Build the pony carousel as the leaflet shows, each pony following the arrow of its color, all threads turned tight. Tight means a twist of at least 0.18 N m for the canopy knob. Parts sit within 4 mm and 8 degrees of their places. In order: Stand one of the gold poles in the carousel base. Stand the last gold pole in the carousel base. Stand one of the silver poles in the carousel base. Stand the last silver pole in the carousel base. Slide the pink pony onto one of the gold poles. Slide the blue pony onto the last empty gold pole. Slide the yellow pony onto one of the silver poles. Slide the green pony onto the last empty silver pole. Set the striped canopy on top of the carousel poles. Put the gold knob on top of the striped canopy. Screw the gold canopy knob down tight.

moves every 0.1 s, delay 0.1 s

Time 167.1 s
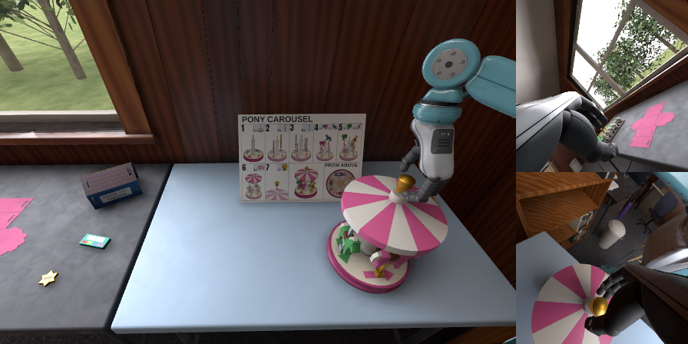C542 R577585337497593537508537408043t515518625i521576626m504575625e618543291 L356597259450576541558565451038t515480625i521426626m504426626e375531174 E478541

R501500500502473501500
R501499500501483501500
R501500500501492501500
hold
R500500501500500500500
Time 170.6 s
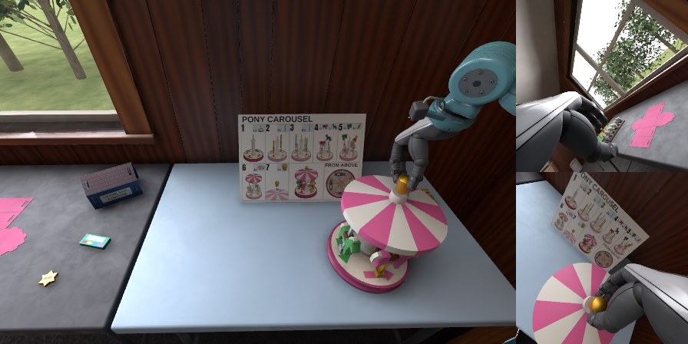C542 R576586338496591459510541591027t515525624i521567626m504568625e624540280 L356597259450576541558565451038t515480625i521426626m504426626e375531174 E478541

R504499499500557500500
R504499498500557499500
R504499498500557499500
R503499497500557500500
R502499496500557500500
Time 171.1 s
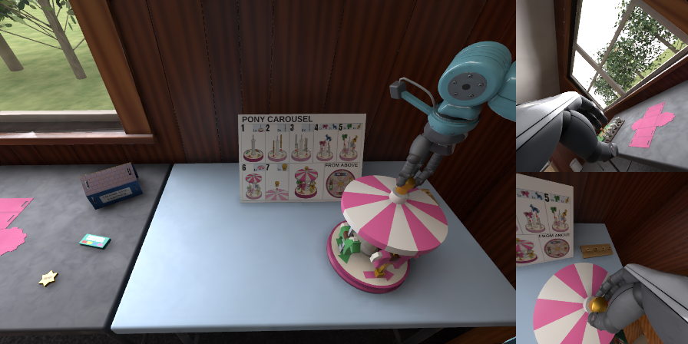C542 R576586338463591482583541539027t514526624i521567626m504568625e623541282 L356597259450576541558565451038t515480625i521426626m504426626e375531174 E478541

R501499496500556499500
R501499496500549499500t503514497e496502509
R500499497500541500500e497500507
R500499497500529500500
R500499498500518500500
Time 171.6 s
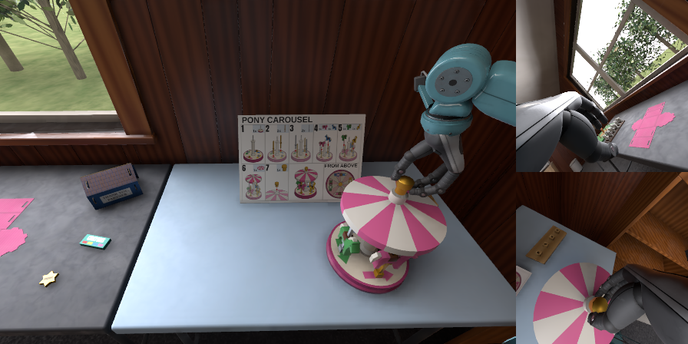C542 R577587338463591517583541462027t514526624i521567626m504568625e620543287 L356597259450576541558565451038t515480625i521426626m504426626e375531174 E478541

R500499499500509500500
hold
hold
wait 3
R499498499
hold
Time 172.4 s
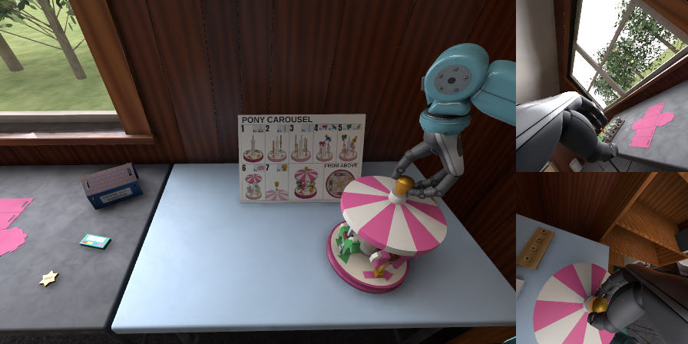C542 R577587338465591521578541453027t514526624i521567626m504568625e620543287 L356597259450576541558565451038t515480625i521426626m504426626e375531174 E478541

hold
Rt502511498i500491498m500497499
R500498500500499500500t501504499i500497499m500499499
R500498500500495500500t500499500i500501500m500501500
R500499500500490500500t500499500m500501500
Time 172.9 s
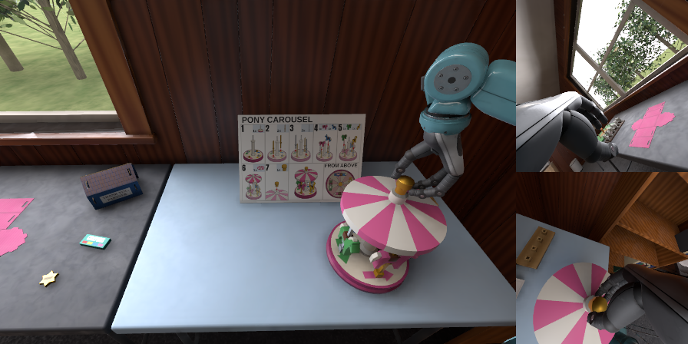C542 R577586338465591521579541454028t515525625i522569626m503569625e620543287 L356597259450576541558565451038t515480625i521426626m504426626e375531174 E478541

R500499501500481500500t500498500i499501500m500501500
R500499502500471500500t500497500i500501500m500502500
R500500503500458500500t500494500i500506499m500505500
R500500503500449500500i500507499m500506500
R499500503500444500500i500505499m501504500
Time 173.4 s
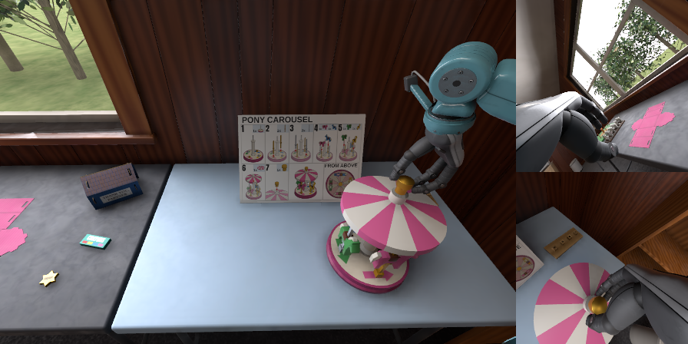C542 R576586338459591500591541499038t515521625i521574626m503574625e621542286 L356597259450576541558565451038t515480625i521426626m504426626e375531174 E478541

R498500503500443500500i500501500m501501500
R498500503500443500500i500499500
R497500502500443500500i500498500
R497500502500443500500
R496500501500443500500
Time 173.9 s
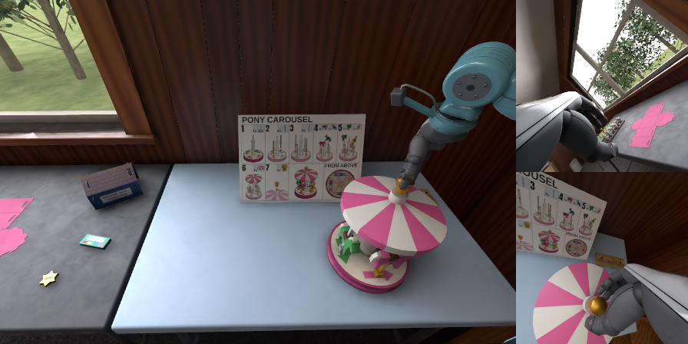C542 R576586338478591466549541577043t515518625i521576625m504576625e623540281 L356597259450576541558565451038t515480625i521426626m504426626e375531174 E478541

R496500500500443501500
R496500499500443500500
R497500498500444500500
R497500497500443500500
R498499497500443500500
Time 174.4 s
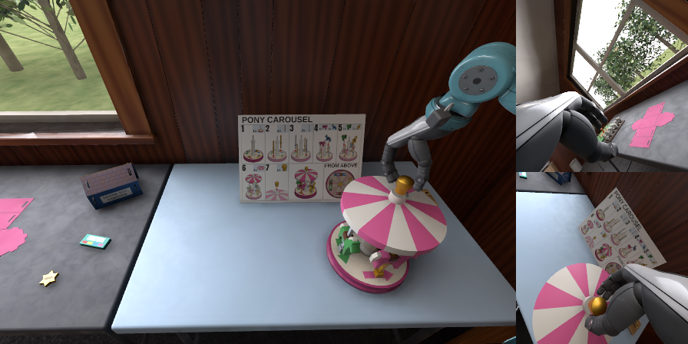C542 R576586338518591463460541582042t515518625i521575625m504576625e623540281 L356597259450576541558565451038t515480625i521426626m504426626e375531174 E478541

R498500497500443500500
R498500497499443500500
R499500496499443500500
R500500496500443500500
R502500496500443500500
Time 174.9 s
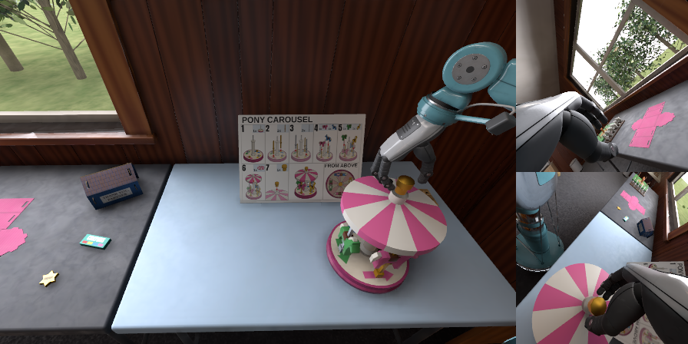C542 R576586337541591496409541508042t515518625i521575625m504576625e621542285 L356597259450576541558565451038t515480625i521426626m504426626e375531174 E478541

R502500497500443500500
R502500497500443500500e496501509
R503500498500443500500
R504499498500443500500
R504501499500443500500
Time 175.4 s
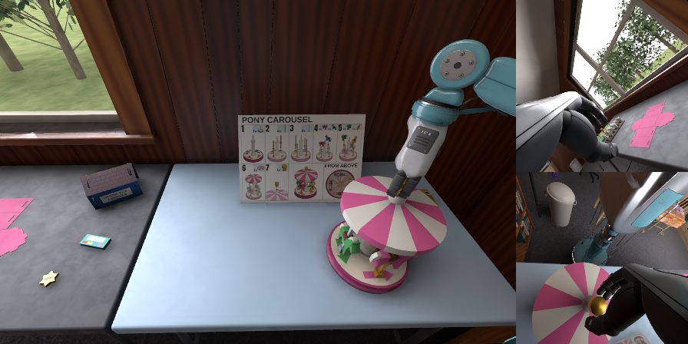C542 R576586337524591533446541427042t515518625i521575625m504576625e619544289 L356598259450576541558565451038t515480625i521426626m504426626e375531174 E478541

R504500500500444500500
R504500501500444500500
R503500501500445500500
R503500501500451500500
R502500502500459500500
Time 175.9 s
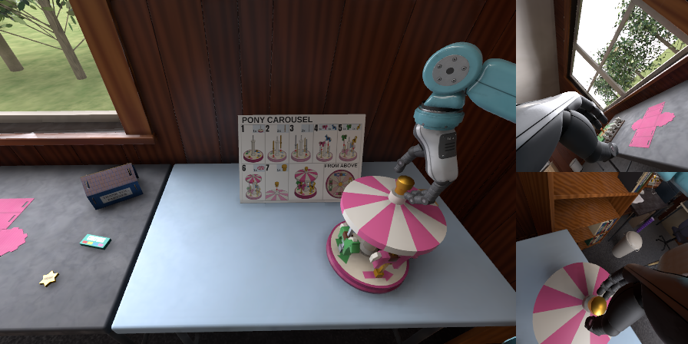C542 R577586337486591538532541415042t515518625i521575625m504576625e619545290 L356598259450576541558565451038t515480625i521426626m504426626e375531174 E478541

R501500502500471500500
R501500501500482500500
R500500500500491500500
R500500500
hold
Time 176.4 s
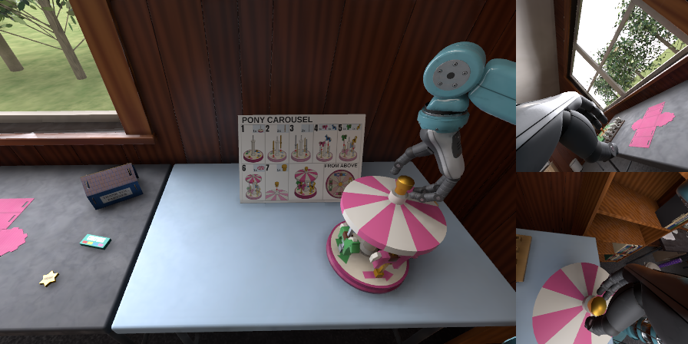C542 R577586337472591530562541433042t515518625i521575625m504576625e619544289 L356598259450576541558565451038t515480625i521426626m504426626e375531174 E478541

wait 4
R500501501
hold
hold
hold
R500500499t500505500i500495500m500495500
R500500499500501500500
Rt500505500i500495500m500495500
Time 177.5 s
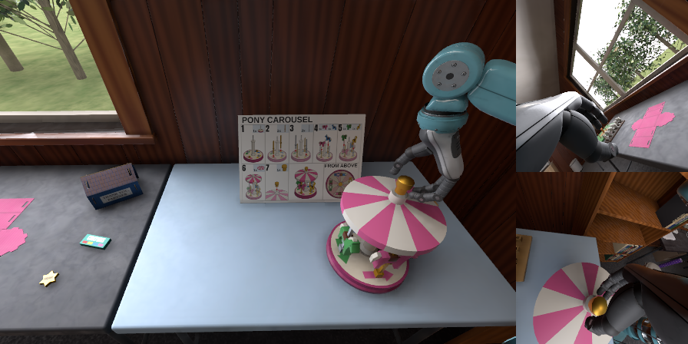C542 R577586337472591530562541433040t515519625i521574625m504575625e619544289 L356598259450576541558565451038t515480625i521426626m504426626e375531174 E478541

R500500500500502500500t500505500i500495500m500495500
R500500500500503500500t500505500i500495500m500495500
R499500500500504500500t500500499i500500499m500498500
R499500500500508500500t500505499i500496499m500499499
R499500500500515500500t501511497i499493498m500497498
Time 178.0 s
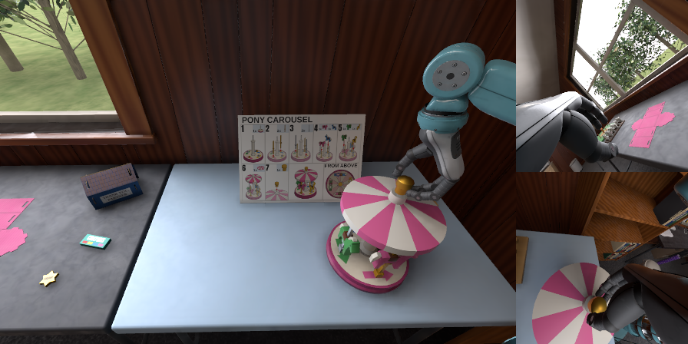C542 R577586337474591531559541430030t515524625i521569626m504569626e619544289 L356598259450576541558565451038t515480625i521426626m504426626e375531174 E478541

R498500499500524500500t502515497i499490498m500495498
R498500498500533500500
R497499498500543500500
R496500498500551500500i499490498
R496500499500555500500
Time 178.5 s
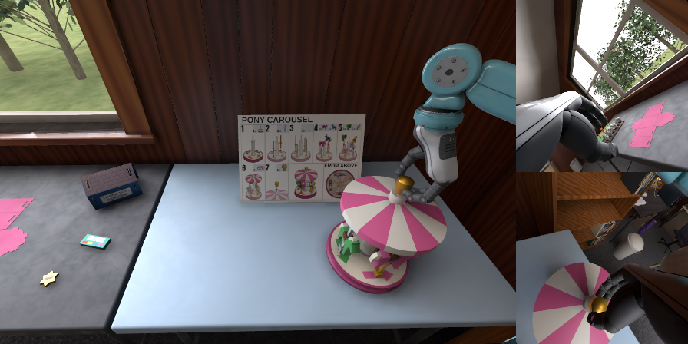C542 R577586337492591540519541411028t515526624i521569625m504569625e618545290 L356598259450576541558565451038t515480625i521426626m504426626e375531174 E478541

R496500500500556500500
R496500501500556500500
R496500502500556500500
R496500502500556500500
R497500503500556500500
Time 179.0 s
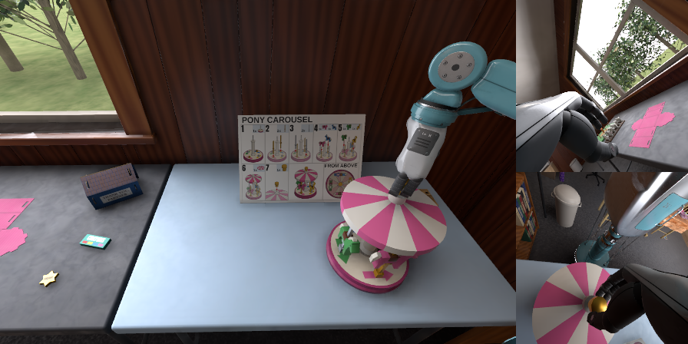C542 R576587337529591529436541435028t515526624i521568626m504568625e619545289 L356597259450576541558565451038t515480625i521426626m504426626e375531174 E478541

R498500504500556500500
R499499504500556500500
R499500504501555500500
R500500504501555500500
R501500504500556500500
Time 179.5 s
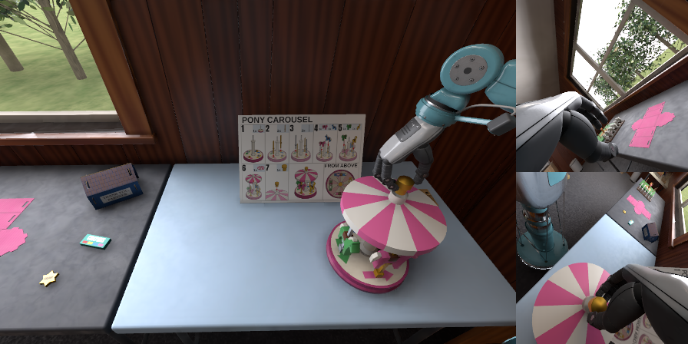C542 R576587337540591491411541519028t515525624i521568626m504568625e621542285 L356598259450576541558565451038t515480625i521426626m504426626e375531174 E478541

R502500504500556500500
R502500503500556500500
R503500502501556500500
R504500502501556500500
R504500501500556500500
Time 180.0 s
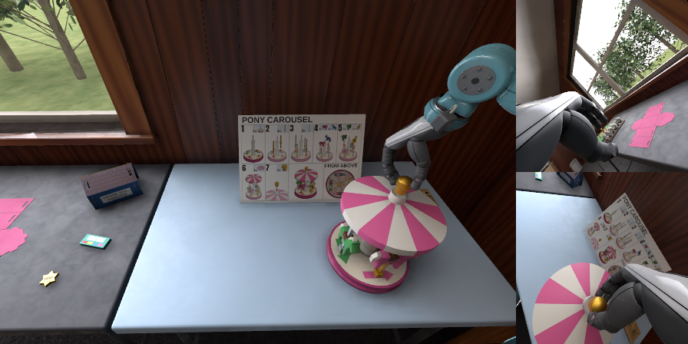C542 R576587338514591461468541586028t515526624i521568626m504568625e623540281 L356598259450576541558565451038t515480625i521426626m504426626e375531174 E478541

R504500500500556500500
R504500500500556500500
R504500499500556500500
R503500498500556500500
R503500497500556499500
